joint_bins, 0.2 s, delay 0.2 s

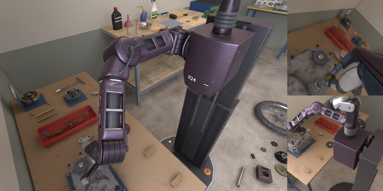R joints 104 0 -141 66 -78 81 -34, 569 -91 968, 5 0 -100, 5 -100 0, 3, tips 12 28 104, 13 48 105, 6 38 53, -9 35 48, -18 34 43. Torso joints 724. Base. Camera 614 199 1490, -52 -54 -66, -72 70 -1

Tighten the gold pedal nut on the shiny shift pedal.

134 158 147 181 58 104 103 19 127 122 129 127 134 129 128 128 128 128 127 128 128 128 128 128 128 128 128
